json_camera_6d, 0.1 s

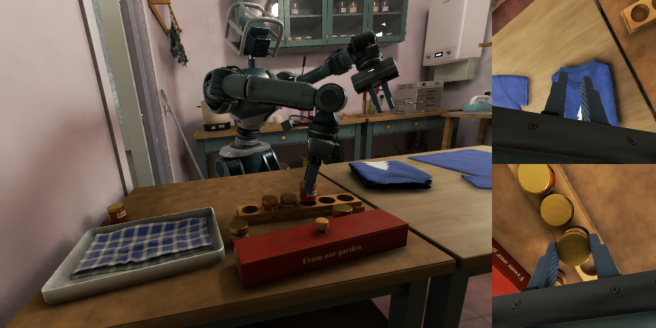R 156 52 564, -16 94 31, 22 -27 94, 39. L 392 -163 636, 20 96 -21, -76 28 59, 18. Base. Camera 1105, -8 -96 -26
{"right": {"position": [0.156, 0.052, 0.564], "rotation": [-0.963, -0.218, 0.159, 0.217, -0.275, 0.937], "gripper": 0.039}, "left": {"position": [0.392, -0.163, 0.636], "rotation": [-0.621, -0.043, -0.782, -0.759, 0.283, 0.587], "gripper": 0.018}, "base": [0.000, 0.000, 0.000]}

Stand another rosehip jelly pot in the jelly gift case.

{"right": {"position": [0.155, 0.054, 0.564], "rotation": [-0.963, -0.218, 0.159, 0.217, -0.275, 0.937], "gripper": 0.029}, "left": {"position": [0.392, -0.163, 0.636], "rotation": [-0.621, -0.043, -0.783, -0.759, 0.283, 0.587], "gripper": 0.018}, "base": [0.000, 0.000, -0.001]}
